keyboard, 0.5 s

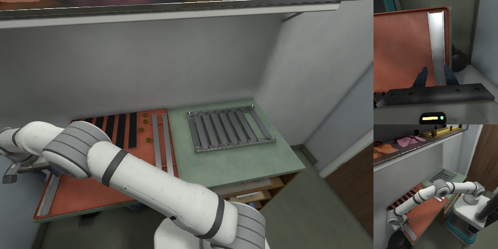R -555 631 314, 0 100 1, -98 0 -20, 42. Base. Camera 1519, 0 73 69, 100 0 0

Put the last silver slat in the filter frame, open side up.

> a6 f37 s18
